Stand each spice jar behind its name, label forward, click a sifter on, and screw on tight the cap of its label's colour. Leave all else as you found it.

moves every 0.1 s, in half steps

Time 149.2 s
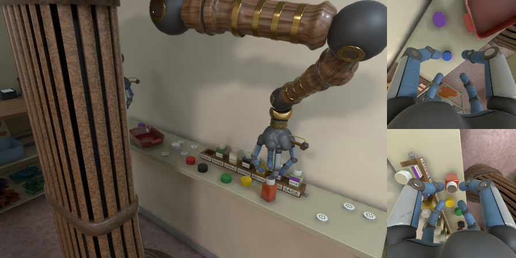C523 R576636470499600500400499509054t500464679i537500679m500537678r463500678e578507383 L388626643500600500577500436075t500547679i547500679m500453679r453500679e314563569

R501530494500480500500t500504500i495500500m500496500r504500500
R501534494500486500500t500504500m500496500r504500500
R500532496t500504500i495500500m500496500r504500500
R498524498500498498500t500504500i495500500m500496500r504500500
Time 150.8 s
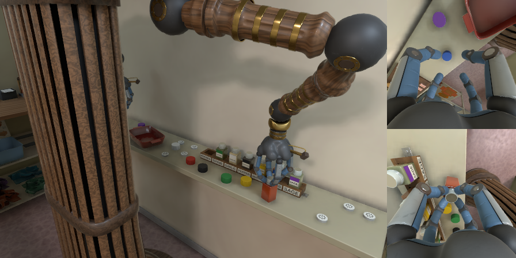C523 R576646469500600500400500500028t500477678i523500679m500525678r475499678e579513386 L388626643500600500577500436075t500547679i547500679m500453679r453500679e314563569

R498494500r512501494
R498488502500502500500i487499494
R491472511500512500500
R481454524500524500500
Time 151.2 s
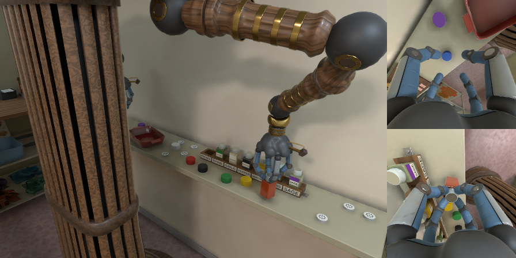C523 R575641471500600500400500507028t500477678i523500679m500524678r476499678e579512386 L388626643500600500577500436075t500547679i547500679m500453679r453500679e314563569

R471442543500544500500t500508496i486500493
R458434559500560500500t500509496i484500492m501486493r514501493
R451430571500570500500t500510495i483500491m501484492r516501492
R448430576500572500500t500511494i482500490m501483491r516501491
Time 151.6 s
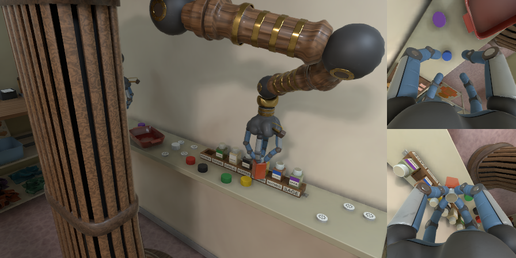C523 R566626485500600500414500552028t500477678i523500679m500524678r476500678e579517388 L388626643500600500577500436075t500547679i547500679m500453679r453500679e314563569

R450436576500574500500
R450444574500574502500
R448462574500574502500
R448478574500574500500
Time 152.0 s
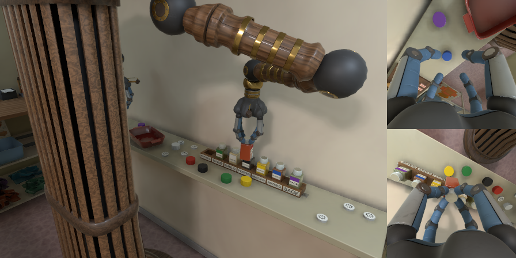C523 R555616502500600500456500590027t500478678i523500679m500524678r476500678e582530400 L388626643500600500577500436075t500547679i547500679m500453679r453500679e314563569

R448490576500574500500
R448496574500574500500
R450500574502574500500
R450500574502574498500
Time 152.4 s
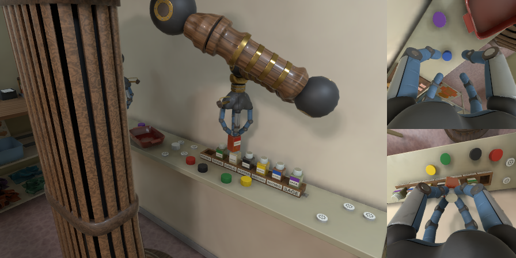C523 R544615520500600500513500599027t500478678i523500679m500524678r476500678e581549419 L388626643500600500577500436075t500547679i547500679m500453679r453500679e314563569

R449500572500574498500e476572596
R449498572500574500500e470568595
R450498574502574500500e460568592
R451500572502574498500e454566591
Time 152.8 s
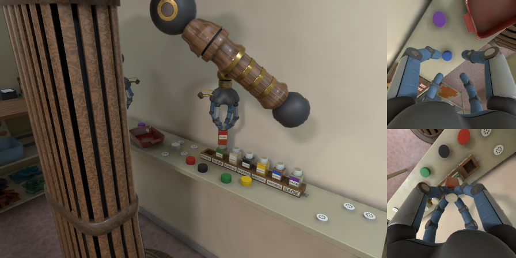C523 R533615537500600500565500576027t500478678i523500679m500524678r476500678e574565441 L388626643500600500577500436075t500547679i547500679m500453679r453500679e314562569

R451500572502574498500e448560590
R453502569502570500500e451548585
R459520557502560500500e474520567
R468542544502546498500e500490546
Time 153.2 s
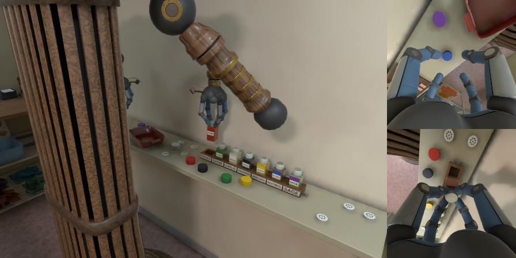C523 R523619552500600499593500535027t500478678i523500679m500524678r476500678e564575459 L388626643500600500577500436075t500547679i547500679m500453679r453500679e314563569

R485562524502528498500e527466526
R497574508e530468506
R502556498504502500500e513488494
R503530494e501500492
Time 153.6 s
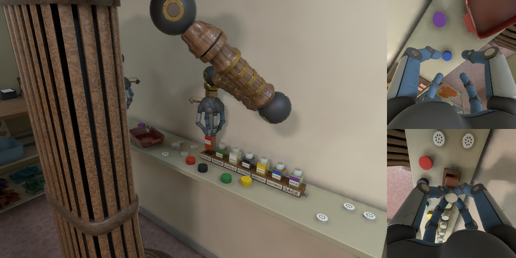C523 R522632555501600500596499527027t500478678i523500679m500524678r476500678e568571462 L388626643500600500577500436075t500547679i547500679m500453679r453500679e314563569

R503512494
hold
R500498498500500500500
hold
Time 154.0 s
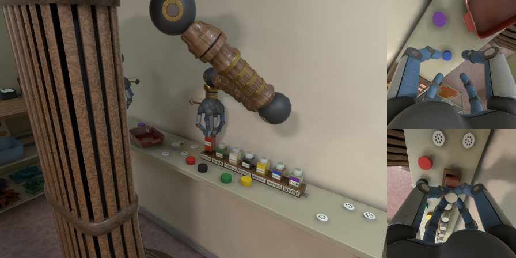C523 R521634554501600500596499527027t500478678i523500679m500524678r476500678e568571461 L388626643500600500577500436075t500547679i547500679m500453679r453500679e314563569

hold
R502498496
hold
hold
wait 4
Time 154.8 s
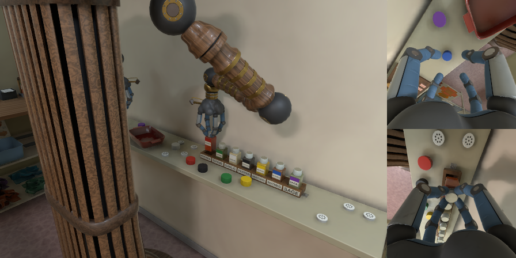C523 R522634554501600500596499527027t500478678i523500679m500524678r476500678e568571461 L388626643500600500577500436075t500547679i547500679m500453679r453500679e314563569

R500498496
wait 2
R500500496
R500504498
R498508498t500510496m501482491r516500492
R498514498500498500500
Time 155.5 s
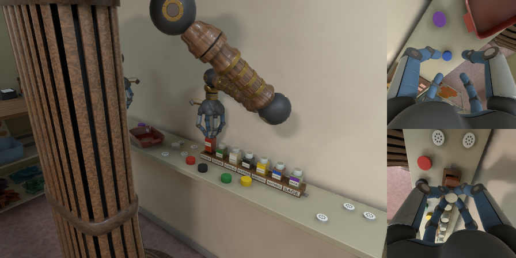C523 R522635554501600500596499527027t500477678i523500679m500524678r476500678e568572461 L388626643500600500577500436075t500547679i547500679m500453679r453500679e314563569

R498518498
R499518496
R500518496
R500520496
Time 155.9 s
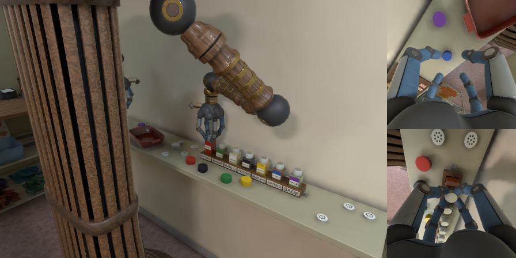C523 R521639554501600500596499528027t500477679i523500679m500524678r476499678e566573460 L388626643500600500577500436075t500547679i547500679m500453679r453500679e314563569

R500518498
R500514498
R500510498
R500506496
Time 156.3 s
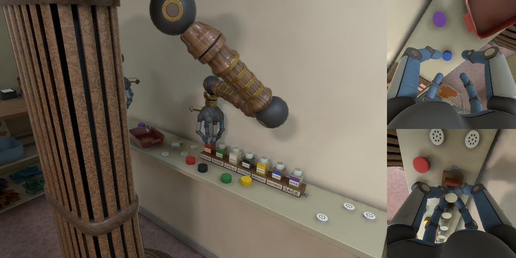C523 R521643555500600500596500528027t500477679i523500679m500524678r476499678e565574460 L388626643500600500577500436075t500547679i547500679m500453679r453500679e314563569

hold
hold
hold
Rt500508495i487500493m501487493r512500494
R500498498t500503499i495500498m500495498r504500498
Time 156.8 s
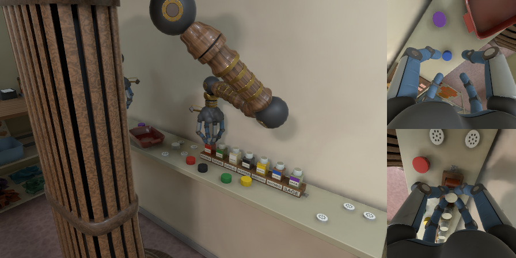C523 R521643554501600500596499528027t500477679i523500679m500524678r476499678e565574460 L388626643500600500577500436075t500547679i547500679m500453679r453500679e314563569

R500496498t500499500i501500500m500501500r499500500e505494505
R500490496t500499500i501500500m500501500r499500500e505492505
R500478498t500498500i501500500m500501500r499500500e505492507
R496468503t500498499i502500499m500502499r498500499e504492513
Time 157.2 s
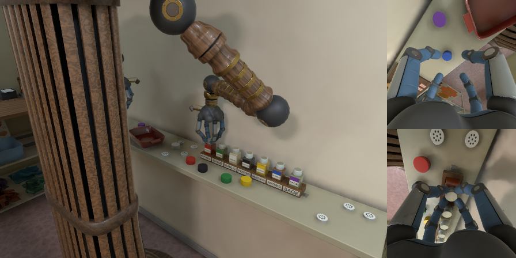C523 R522641554501600500596499528032t500475679i525500679m500526679r474499679e566573460 L388626643500600500577500436075t500547679i547500679m500453679r453500679e314563569

R479466520t500494500i506500500m500505500r495500500e498496534
R463472540t500489500i512500500m500511500r489500500e487500559
R444498564t500487500i514500500m500513500r487501500e472504583
R429528582t500491500i510500500m500509500r491501500e455510599
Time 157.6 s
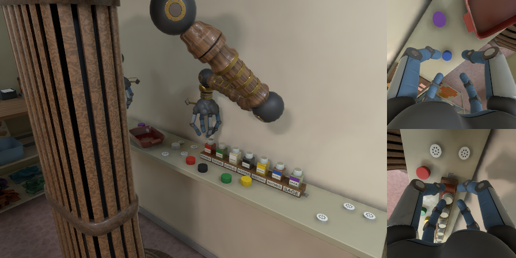C523 R514637564500600500596500528052t500464679i535500679m500536678r464499678e563573473 L388626643500600500577500436075t500547679i547500679m500453679r453500679e314563569

R429560582e445516590
R441576569r498500501e445516572
R463560542e461512541
R484536518e480508518
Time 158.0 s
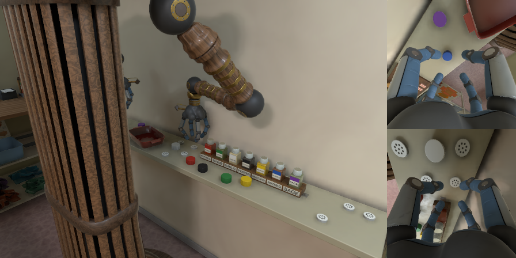C523 R501651579501600498596500528061t500460679i540500679m500540678r459500679e552576489 L388626643500600500577500436075t500547679i547500679m500453679r453500679e314563569

R498516504
R500504498
hold
hold
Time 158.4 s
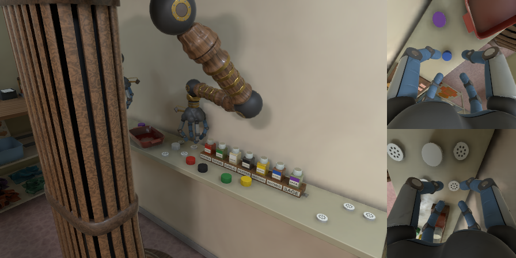C523 R500653580501600500596499528061t500460679i540500679m500540678r459500679e551576489 L388626643500600500577500436075t500547679i547500679m500453679r453500679e314563569

hold
hold
hold
R502504498t500502500i497500500m500498500r503500500
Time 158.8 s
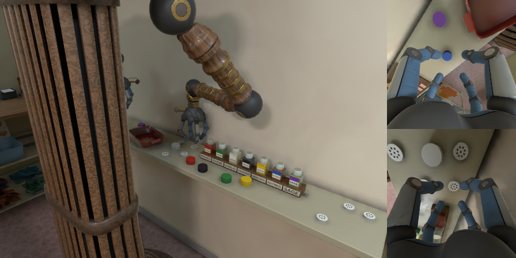C523 R500653580501600500596499528061t500460679i540500679m500540678r459500679e551576489 L388626643500600500577500436075t500547679i547500679m500453679r453500679e314563569

R502510500t500505500i495500500m500496500r505500500
R501516504i495500500r505500500
R503522506t500505500i495500500m500496500r505500500
R503528504m500496500r504500500
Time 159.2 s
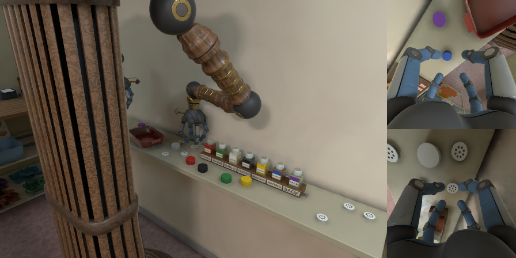C523 R501657581501600500596500528051t500465679i535500679m500536678r464500679e550577490 L388626643500600500577500436075t500547679i547500679m500453679r453500679e314563569

R502528502t500505498i493500497m500493498r508500497
R502528500t500501500i499500500m500499500r501500500
R500524498m500500501e496502503
R500518496
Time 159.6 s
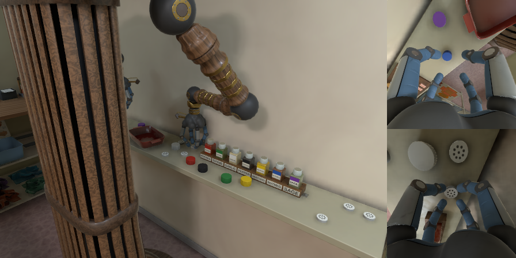C523 R501663582501600500596500528045t500468678i532500678m500533678r468500678e548578490 L388626643500600500577500436075t500547679i547500679m500453679r453500679e314563569

R500510496
R500506496
hold
hold
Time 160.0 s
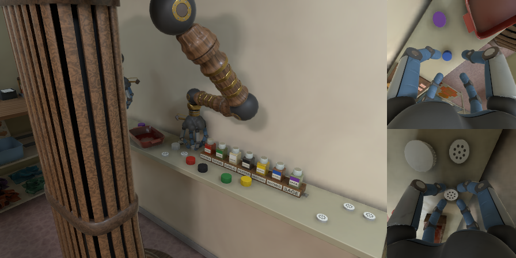C523 R501665582501600500596499528046t500468679i532500679m500533679r467500679e548579490 L388626643500600500577500436075t500547679i547500679m500453679r453500679e314563569

hold
R495498491
R490498485
R479498473
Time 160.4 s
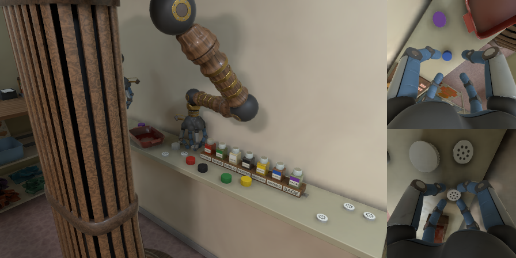C523 R500665580501600500596499528046t500468679i532500679m500533679r467500679e548579489 L388626643500600500577500436075t500547679i547500679m500453679r453500679e314563569

R472498466
R477498471e499506490
R488498480
R495498491
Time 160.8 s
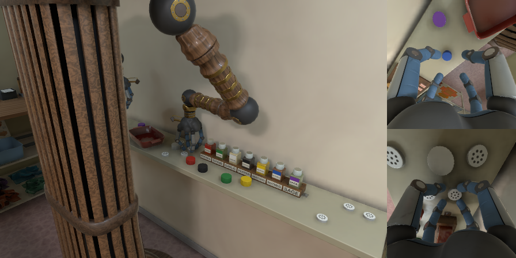C523 R495665575501600500596499528046t500468679i532500679m500533679r467500679e548581486 L388626643500600500577500436075t500547679i547500679m500453679r453500679e314563569

hold
hold
hold
R500498496t500497500i503500500m500502500r497500500
R500496496t500492500i508500500m500507500r492500500
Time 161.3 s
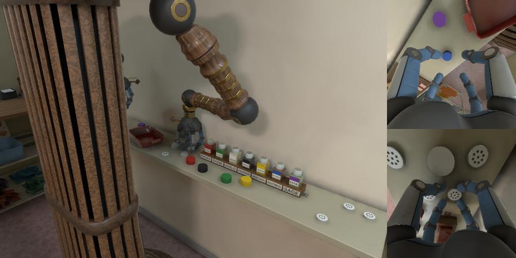C523 R495665575501600500596499528047t500467679i533500679m500533679r467500679e547581486 L388626643500600500577500436075t500547679i547500679m500453679r453500679e314563569

R500494496r493500500
R500492498
R500484498
R502472496
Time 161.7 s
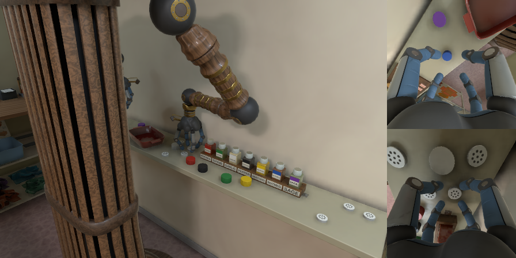C523 R495663575501600500596499528061t500460679i540500679m500540679r460500679e548581486 L388626643500600500577500436075t500547679i547500679m500453679r453500679e314563569

R509444491e518484500
R520418482e531476494
R542404467e545474475
R565406450e554474454
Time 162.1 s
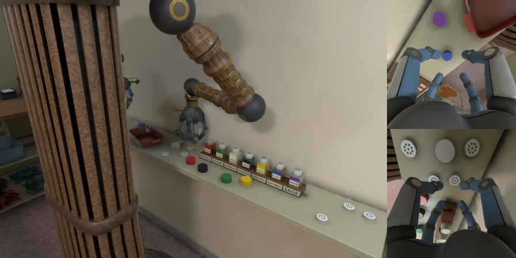C523 R500647571501600501596499528061t500460679i540500679m500540679r460500679e555577482 L388626643500600500577500436075t500547679i547500679m500453679r453500679e314563569

R583428436e557476432
R592454427498502500500e553478418
R594478423e545480411
R594492425498502500500e540478408
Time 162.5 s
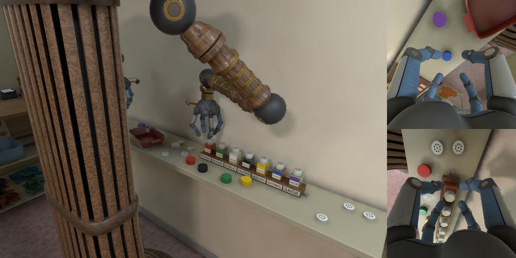C523 R519635556501600501596499527061t500460679i540500679m500540679r460500679e566572463 L388626643500600500577500436075t500547679i547500679m500453679r453500679e314563569

R594498425e534476405
R596500425e528474407
R594500425e523472408
R594500425498502500500e521468410
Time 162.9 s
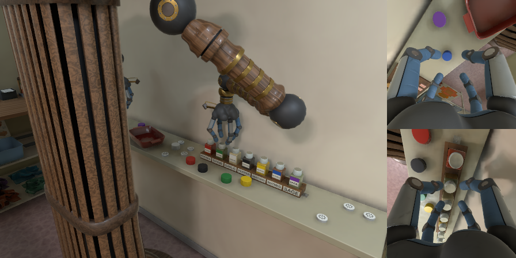C523 R540635540501600501596499527061t500460679i540500679m500540679r460500679e573567440 L388626643500600500577500436075t500547679i547500679m500453679r453500679e314563569

R594500425e515468413
R594498425e511466415
R592498425e506464418
R594500425500502500500e503464424
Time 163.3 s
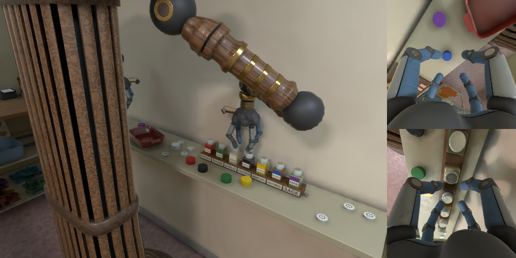C523 R561635524501600501597499526061t500460679i540500679m500540679r460500679e575559420 L388626643500600500577500436075t500547679i547500679m500453679r453500679e314563569

R594500427e499466429
R594498427e496466435
R592498425e495466441
R592500427498502500500e494470447
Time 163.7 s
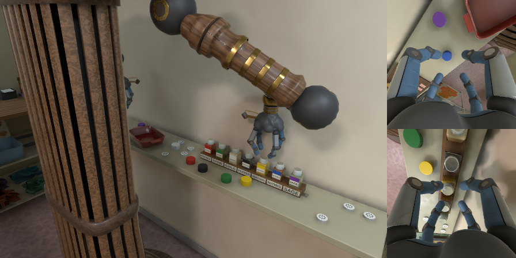C523 R582635507500600501597500525061t500460679i540500679m500540679r460500679e574551404 L388626643500600500577500436075t500547679i547500679m500453679r453500679e314563569

R594498427e494470453
R592498427e493470457
R592500425e495472461
R592500427500502498500e496476469
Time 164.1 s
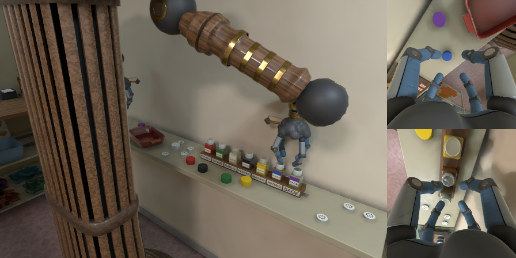C523 R603636491500600500597500525061t500460679i540500679m500540679r460500679e572545393 L388626643500600500577500436075t500547679i547500679m500453679r453500679e314563569

R592502427e495478473
R592508427e498482482
R592520427e499492492
R592534427
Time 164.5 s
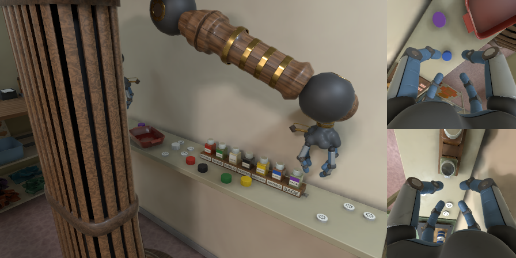C523 R624638475500600500597500524061t500460679i540500679m500540679r460500679e571541389 L388626643500600500577500436075t500547679i547500679m500453679r453500679e314563569

R591548429500502498500e503506510
R589554430e508510519
R578548437e509512523
R563538449e509512525
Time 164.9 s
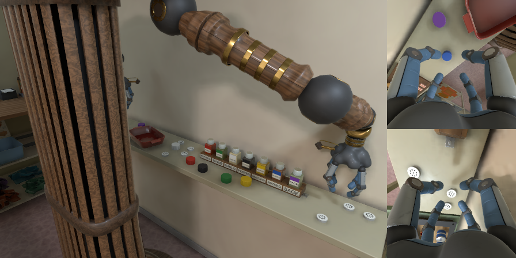C523 R644649459499600501597500523061t500460679i540500679m500540679r460500679e572543392 L388626643500600500577500436075t500547679i547500679m500453679r453500679e314563569

R540522467
R516510484
R502502496
hold
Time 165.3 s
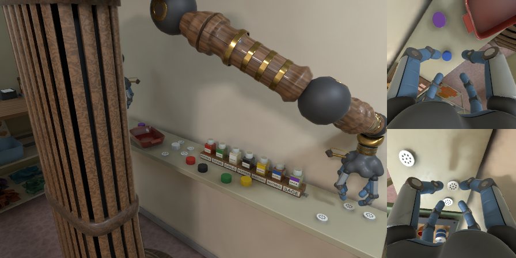C523 R650653454500600500597500523061t500460679i540500679m500540679r460500679e573544394 L388626643500600500577500436075t500547679i547500679m500453679r453500679e314563569

hold
hold
hold
R496498503
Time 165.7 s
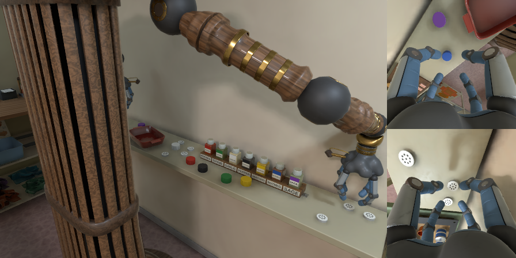C523 R650653455501600500597499523061t500460679i540500679m500540679r460500679e573544394 L388626643500600500577500436075t500547679i547500679m500453679r453500679e314563569

hold
hold
hold
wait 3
R498504500t500505500i495500500m500494500r505500500
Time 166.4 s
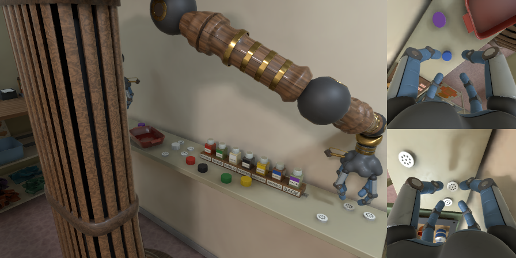C523 R650653455501600500597499523061t500460679i540500679m500540679r460500679e573544394 L388626643500600500577500436075t500547679i547500679m500453679r453500679e314563569

R500508500
R502516502t500505500i495500500m500494500r505500500
R502522502t500501500i497500499m500497499r503500499
R500526500t500508497i488500495m500488495r512500495
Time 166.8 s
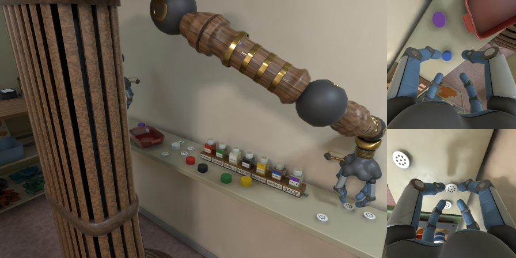C523 R650657456500600500597500523048t500465679i534500678m500533679r466500678e573546397 L388626643500600500577500436075t500547679i547500679m500453679r453500679e314563569

R500528500t500502500i497500499m500496499r503500499
R498528502t500507497i490500496m500489496r510500496
R498524500t500498502i504500503m500505503r496500503e504508515
R498518498
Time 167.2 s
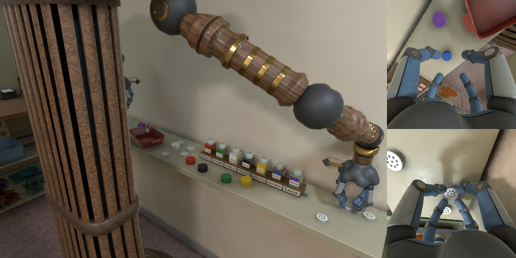C523 R650664456500600500597500523039t500469678i529500677m500528677r471500677e573549400 L388626643500600500577500436075t500547679i547500679m500453679r453500679e314563569

R498510498
R498504500
Rr499500500
Rm500501500
hold
R496498498
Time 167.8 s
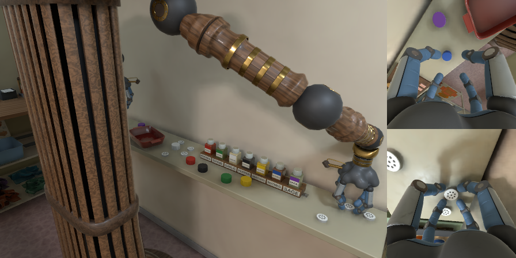C523 R650665456501600500597499523046t500467679i532500679m500533679r467500679e573550400 L388626643500600500577500436075t500547679i547500679m500453679r453500679e314563569

R495498495
R491498489
R482498480
R477498473
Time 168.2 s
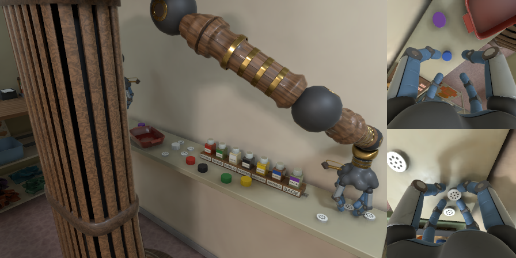C523 R648665453501600500597499523046t500467679i532500679m500533679r467500679e571550397 L388626643500600500577500436075t500547679i547500679m500453679r453500679e314563569

R480498479
R488498486
R493498493
hold
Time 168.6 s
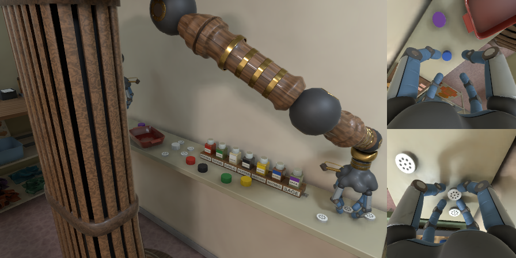C523 R646665450501600500597499523046t500467679i532500679m500533679r467500679e569551394 L388626643500600500577500436075t500547679i547500679m500453679r453500679e314563569

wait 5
R498498498
hold
hold
hold
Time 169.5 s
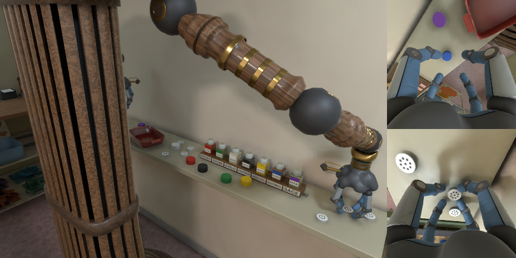C523 R646665450501600500597499523046t500467679i532500679m500533679r467500679e569551394 L388626643500600500577500436075t500547679i547500679m500453679r453500679e314563569

hold
R498496500t500495500i505500500m500505500r495500500
R498494500t500492500i508500500m500508500r493500500
R498494498
R500492498r496500500
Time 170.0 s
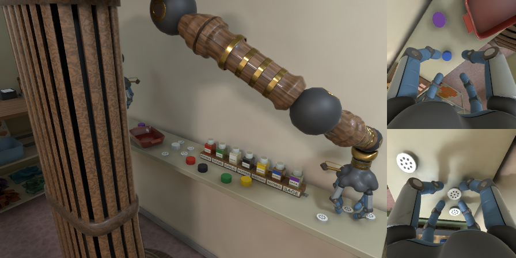C523 R646664450501600500597499523060t500460679i539500679m500540679r461500679e569550393 L388626643500600500577500436075t500547679i547500679m500453679r453500679e314563569

R504486497500502500500
R513476494500506500500e512484501
R532458486500514500500e518474504
R551444476500520500500e523472511
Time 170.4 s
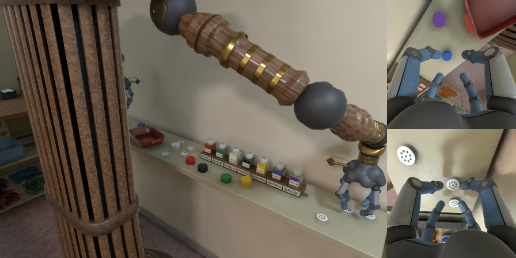C523 R651657447501600500599499515061t500460679i540500679m500541679r460500679e571547393 L388626643500600500577500436075t500547679i547500679m500453679r453500679e314563569

R558456473500522500500e524478521
R556478475500520500500
R538490483500514500500
R517496490500508500500
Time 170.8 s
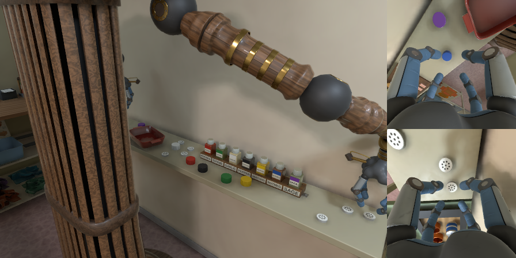C523 R662653443500600500600500502062t500460679i540500679m500541679r460500679e575544398 L388626643500600500577500436075t500547679i547500679m500453679r453500679e314563569

R505498495
hold
hold
hold
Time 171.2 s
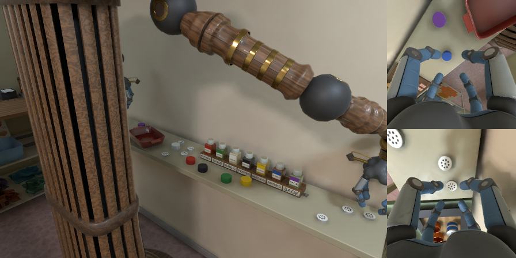C523 R662653443500600500600500502062t500460679i540500679m500541679r460500679e575544399 L388626643500600500577500436075t500547679i547500679m500453679r453500679e314563569

hold
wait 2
R498502500t500506500i495500500m500494500r505500500
R498508500
R498516500t500506500i495500500m500494500r505500500
